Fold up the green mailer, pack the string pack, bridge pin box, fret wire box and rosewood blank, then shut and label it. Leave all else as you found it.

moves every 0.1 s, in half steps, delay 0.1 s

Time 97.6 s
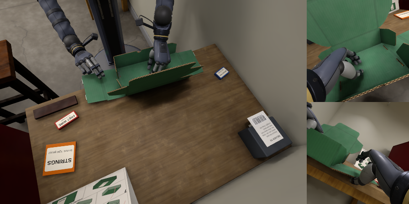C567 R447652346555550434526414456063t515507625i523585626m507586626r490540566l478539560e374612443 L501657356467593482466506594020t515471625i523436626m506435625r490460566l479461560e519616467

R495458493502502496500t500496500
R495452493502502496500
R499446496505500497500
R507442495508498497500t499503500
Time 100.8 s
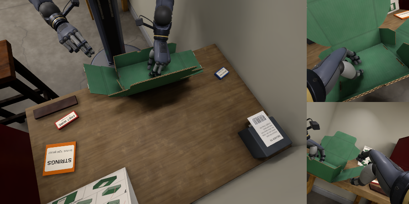C567 R441632359560565454530428437067t515506624i523588626m507588626r490540566l479539559e353599452 L501657356467593482466506594021t515471625i523436626m506435625r490460566l479461560e519616467

R466576538517542447500m500499500 Lm500489505
R475566524518538451500t500502500i500501500
R485554513516532460500t500501500i500499500
R489540502514526468500
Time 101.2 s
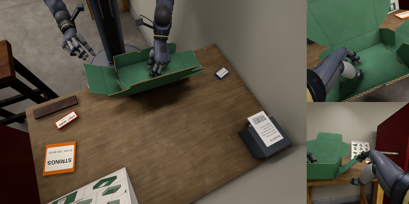C567 R434645366567548443485433427066t515506624i523587626m507587626r490540566l479539559e368599465 L501657356467593482466506594021t515471625i523436626m506434625r490460566l479461560e519616467

R498526494514518478500 Lm500490505
R508514480513512486500
R518508459512508492500e525518483
R526504439511506495500e522526468
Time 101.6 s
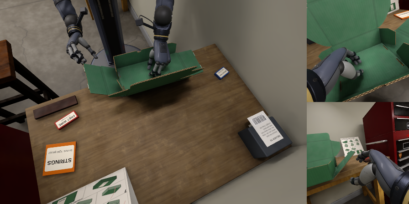C567 R434650364566541437463445425065t515507624i523586626m507587626r490540566l479539559e377601467 L501657356467593482466506594021t515471625i523436626m506435625r490460566l479461560e519616467

R526502431e517530457
R525502434e515530455
R521502439
R520500445
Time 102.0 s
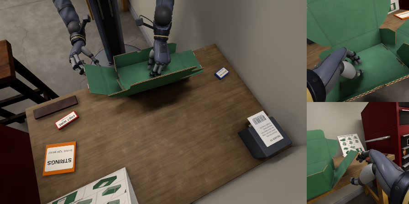C567 R439651351566542438459450423065t515507624i523586626m507587626r490540566l479539559e381607458 L501657356467593482466506594020t515471625i523436626m506435625r490460566l479461560e519616467

R520496462
R518494480500500500500
R517488493497498502500e501502494
R516482499495498503500e492502496
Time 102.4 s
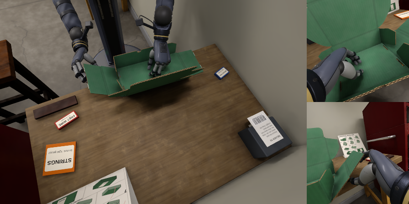C567 R443650343566542438460450424065t515507624i523586626m507587626r490540566l479539559e385611453 L501657356467593482466506594020t515471625i523436626m506435625r490460566l479461560e519616467

R516480499493496505500
R516480499491494508500
R517482500485490513500
R517482503481486515500
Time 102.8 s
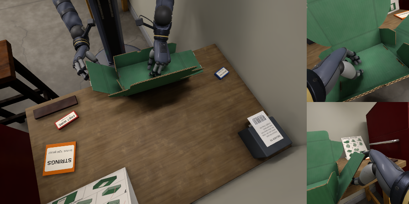C567 R446646343566542437464444425065t515507624i523586626m507587626r490540566l479539559e384611452 L501657356467593482466506594020t515471625i523436626m506435625r490460566l479461560e519616467

R519482504481482518500
R522480504478480520500
R529478507477476526500i501501500
R532478507477472530500t500499500
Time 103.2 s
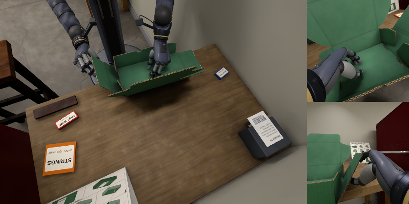C567 R450641345568541439482429432065t515507624i523586626m507587626r490540566l479539559e377611447 L501657356467593482466506594020t515471625i523436626m506435625r490460566l479461560e519616467

R533486509475472534500
R535492508473472535500m500501499
R536498509473474538500
R537500511470478540500i500501500m500501500
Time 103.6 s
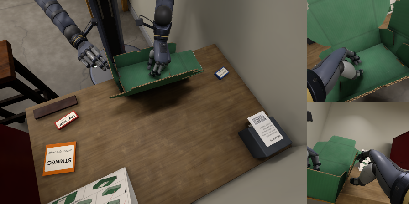C567 R457638347569547445514417446066t515506624i524588625m507587626r490540566l479539559e368611439 L501657356467593482466506594020t515471625i523436626m506435625r490460566l479461560e519616467

R535502512468478542500
R531502510472478541500 Lm499489504
R518502505484486526500i501500500
R507502500
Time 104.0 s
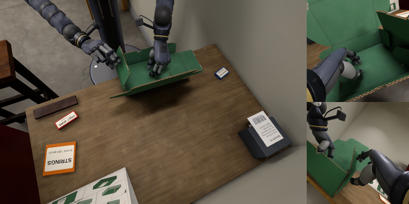C567 R464638350562555444547417470067t515506624i523589625m507588626r490540566l479539559e363611430 L501657356467593482466506594020t515471625i523436626m506435625r490460566l479461560e519616467

hold
Ri502499500
Lm500489505
hold
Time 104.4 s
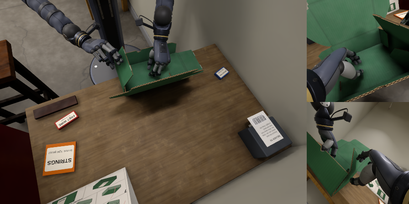C567 R465638350561556444551418473067t515506624i523589625m507588626r490540566l479539559e362611429 L501657356467593482466506594020t515471625i523436626m506435625r490460566l479461560e519616467

Ri502498500
R509502499498490511500
R518504497494476526500t500502500i501497500m500498500
R521504495491468533500t500505500i500498500 Lm500490505
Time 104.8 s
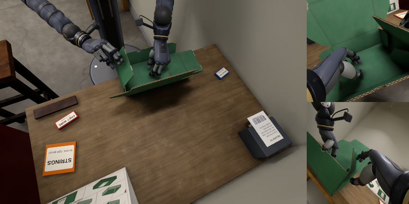C567 R465638351561557445554419475067t515506624i524588625m507588626r490540566l479539559e361611427 L501657356467593482466506594021t515471625i523436626m506435625r490460566l479461560e519616467

R517508493494468533500t500509500i500497500m500496499r500501498l500500498
R515510494497466534500t501514499i500494500m500493499r500500497
R513510494499466534500t501514499i500493500m500492499r500500497l501500497 Lm501489505
R510510490501468533500t500498500i501497500m500498500r500500499l501500500
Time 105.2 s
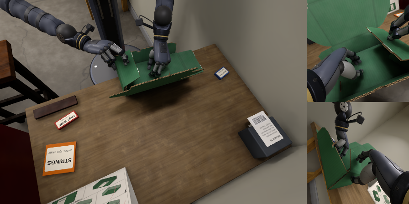C567 R469639351557569456575434495055t515514624i523585625m507584625r490540564l479539558e352604401 L501657356467593482465506594020t515471625i523436626m506435625r490460566l479461560e519616467

R510512490504470531500t500494500i501496500r500500502l500500502
R508514490506472530500t500497501i501499501m500501501r500500503e520416370
R505516489506474530500t500504500i501497500m500497500r500500502e531414384 Lm500489504
R504518492503474529500t500512499i501494500m500495499r500501498l500501498e543408390
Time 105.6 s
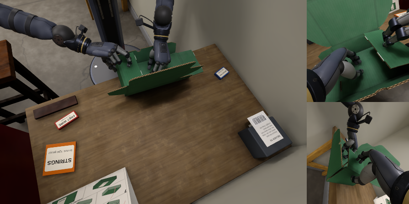C567 R471641349549581468587453512056t515513624i523586625m507581625r490540565l479539559e352588372 L501657356467593482465506594020t515471625i523436626m507435625r490460566l479461560e519616467

R504522492503472529500t500512499i501492500m500495499r500500497l501500497e559404396
R504526492504474531500t500509499m500496500l501500497 Lm500490504
R504532492503476532500t501508499i503489500m500495500r500500497l501501498
R503538493502480530500t500504499r500500497l500500498 Lm500491504
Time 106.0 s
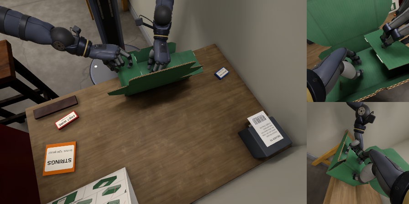C567 R471641348540589478590467529042t515525623i520587625m506577624r490540563l479539556e362566350 L501657356467593482465506594021t515471625i523436626m507434625r490460566l479461560e519616467

R498544494500484532500l500500498
R494550495500486532500t500498500i504492501m500499501r500501498l500501498 Lm499492504
R491554494500490529500t500499500i504491501m500498501l500501499 Lm499493504
R489558495498494528500i505490501r499501500l500500501
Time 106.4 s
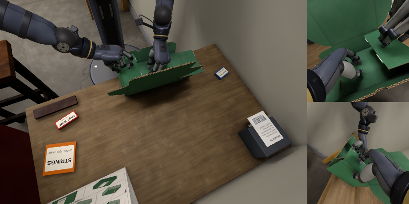C567 R471640347531594483589477539039t516528623i519587624m506576623r491540560l479540554e378547339 L501657357467593482465506594021t515471625i523436626m507433626r490460566l479461560e519616467

R489560495495496525500t500501500i505488501m500496501l500500501 Lm500494504
R488564496495498525500t500503500r499500500
R485566496495498525500t500504500i505486501m500495501r500501499l500501499 Lm500495503
R485570496495498525500r500501498l500501498 Lm500496503
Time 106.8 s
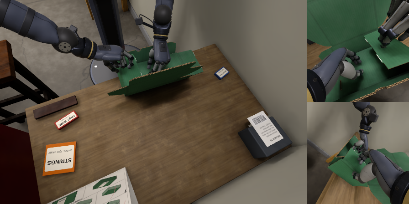C567 R471640347528595484589481541041t516527623i518589624m506577623r490541560l478540555e384542338 L501656357467593482466506594022t515471625i523436626m506433626r490460566l479461560e519616467

R485572496494500526500t500504499i505484501m500493500r500501498
R503506491501500502500i504484501 L503506491501500502500m500497503
Rt500500499i504485501m501494501r500500501l501499500 Lm499497502
Rt499492501i502489500m501500501r500500503l501498503 L503508493503500501500m500497502
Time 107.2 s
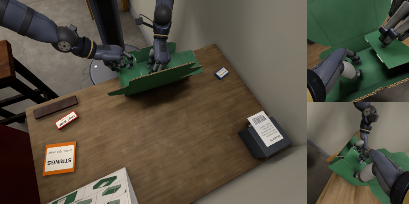C567 R470640346529594484589480541034t516532622i520587625m505574624r490542558l478541553e382541338 L501656357467593481466507594021t515471625i523436626m506434627r490460566l479461560e519616468

Rt499486502i501495500m501505501r500498506l501498506 Lm500494502
Rt499486502m500505501r500500504
Ri502493500r500500502 Lm500494501
R503512501499498503500i502492501r500500502l500500502
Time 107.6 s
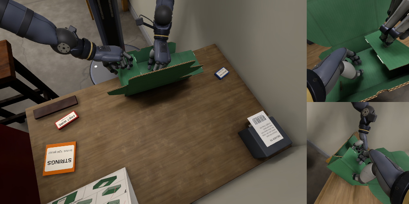C567 R471639345528595484589480541044t515520624i522583625m507576625r490541563l479539558e383540338 L501656356467593482466506594020t515471625i523436626m506435627r490460566l479461560e519616468

Ri502490500 L502502496503500501500
Ri502489500 L503494498504500502500m500495501
Ri501488499r500499501 L504490499504498502500
Ri501487499 L503488498504498502500m500502499
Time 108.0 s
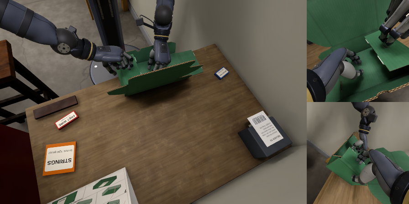C567 R471639345528595485589480541048t515516624i524582626m506577625r490541565l479539560e384540338 L501656356466593483466505594022t515471625i523436626m506431627r490460566l479461560e520616467

Ri500487499 L502492499m500504499
Ri500487499 L502496499502500499500m500504499
Ri500486499 L500500500
Ri500486499
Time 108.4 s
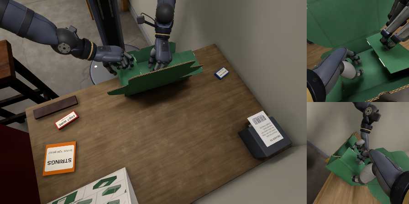C567 R472639345528595485589480541047t515516624i524581626m506577625r490540566l479539560e384540338 L502654356466593484465503593021t515471625i523436626m506434626r490460566l479461560e520616466

Ri500485498
hold
Ri500485498 L498502497
Ri499485498 L498504497
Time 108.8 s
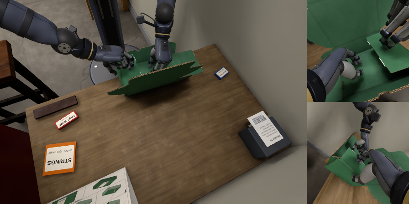C567 R472639345529595485589480541047t515516624i524579626m506577625r490540566l479539560e384540338 L502654356466593484465503594021t515471625i523436626m506435626r490460566l479461560e520616466

Ri499485498
hold
Ri499484498
hold
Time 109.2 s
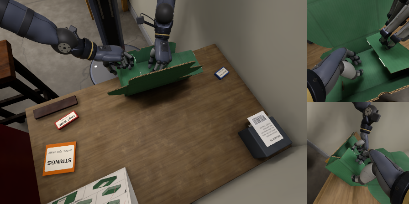C567 R472639345529595485589480541046t515516624i524578626m506577625r490540566l479539560e384540338 L502654356466593484465503594021t515471625i523436626m506435626r490460566l479461560e520616466

hold
Le476506500
Ri500486498 Le454510500
Ri500487498 Le461508500
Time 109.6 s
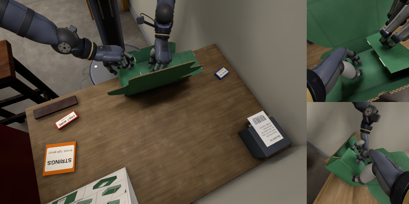C567 R472639345529595485589480541045t515516624i523576625m506577625r490540566l479539560e384540338 L502654356466593484465503594021t515471625i523436626m506435626r490460566l479461560e518616466

hold
L501502497
hold
Ri500489498
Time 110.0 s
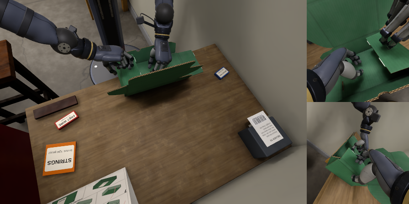C567 R472639345529595485589480541044t515516624i524575625m506577625r490540566l479539560e384540338 L502654356466593485465503594021t515471625i523436626m506435626r490460566l479461560e513617466

hold
Ri500490498 L508498504500496500500t500505500i500495500m500496500
Ri500491498 L537486525501484497500t500512500i500488500m500489500e509496530
L564478541501474494500
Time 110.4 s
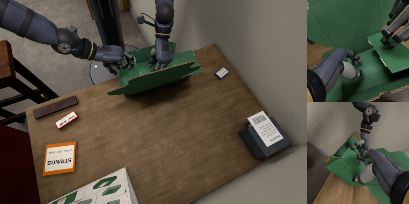C567 R472639345529595485589480541045t515516624i524575625m506577625r490540566l479539560e384540338 L503654357467593484462503593025t515473625i523433626m506433626r490460566l479461560e513617467

Ri500491499 L581480539501472494500
L589488526502474499500
L603496512499474506500
L612504500496476512500
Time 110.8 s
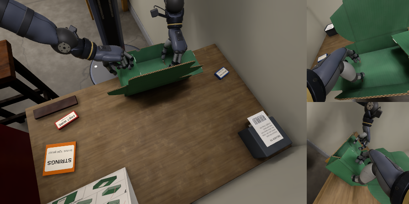C567 R472639345528595485589480541045t515516624i524575625m506577625r490540566l479539560e384540338 L522650364472593478444503583044t515483625i523424626m506424626r490460566l479461560e515616475

Ri500491499 L620510490490478521500
Ri500492499 L613512480484480526500
L585514465481486525500
Ri500492500 L556514447482494522500
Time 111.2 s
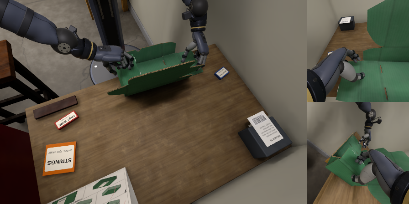C567 R472639345528595485589480541045t515516624i524575625m506577625r490540566l479539560e384540338 L546651361462585465432500573044t515483625i523424626m506424626r490460566l479461560e525614474

Ri500493500 L536514429482498520500
L525514424481500518500
L516514438483500514500
L508512458488500511500
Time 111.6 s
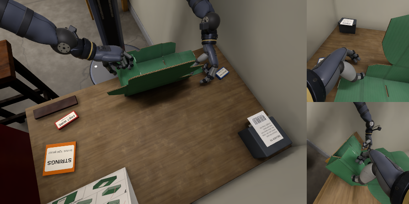C567 R471639345529595485589480541045t515516624i524576626m506577625r490540566l479539560e384540338 L553654347450573453431499572044t515483625i523424626m506424626r490460566l479461560e532612463

Ri500493499 L500508476491500508500
L495506486493500507500
L488504494495498506500
L483500497495498503500
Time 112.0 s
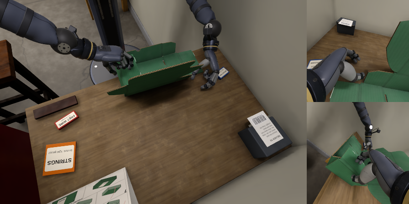C567 R471639345528595485589480541045t515516624i524576625m506577625r490540566l479539560e384539338 L553655342445566448431499572044t515483625i523424626m506424626r490460566l479461560e534611458

Ri500494500 L478498500497500502500
L477498506499504503500
L478494518501506502500
L477490523500508500500
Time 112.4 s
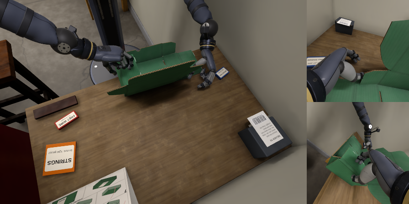C567 R471639345528595485589480541045t515516624i523576625m506577625r490540566l479539560e384539338 L549654343444564448432499573043t514482625i523424626m506424626r490460566l479461560e532612459

L473490521500510500500
L469488514502512499500
Ri500494499 L465490509502514499500
Ri500495499 L463492503498514501500
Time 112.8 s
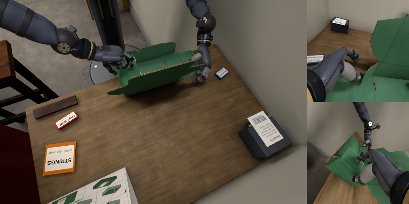C567 R471639345528595485589480541045t515516624i523576626m506577625r490540566l479539560e384539338 L543651348440565453438500578043t514482625i523424626m506424626r490460566l479461560e532612465

L462496495498514504500t502501500
Ri501495500 L463498489498514504500t502501500
L467500484496514505500t502501500
L471502483497512507500t501498500i500501500m500502500
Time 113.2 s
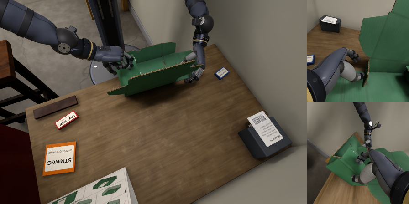C567 R471639345528595485589480541045t515516624i523577625m506577625r490540566l479539560e384539338 L535650347434562458446500584044t514483625i523424626m506424626r490460566l479461560e533611465

L477502484497510507500t501492499i500504499m500504499r500500499l500500499
L484502487498508504500t501485498i500507499m500507498r500500497l501500498
L486504490498506504500t502476494i499512498m500511496l501500497
L487506492498504504500t503478494i499511498m500511497r500500497
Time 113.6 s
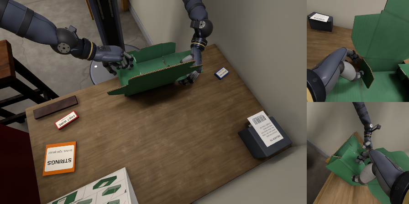C567 R471639345528595485589480541045t515516624i524577625m506577625r490540566l479539560e384539338 L530650345429559462453500588030t514474623i523429625m506429624r490460564l479461558e533611460

L490506492t503480493i499511497m499511497r500500497l501500497
R501516504 L490504492500502500500t502491498i500507499m500506500
L487504495500504500500t501496500r500500497l501499498
L487504495i500507499m500502500r500500497l500500498
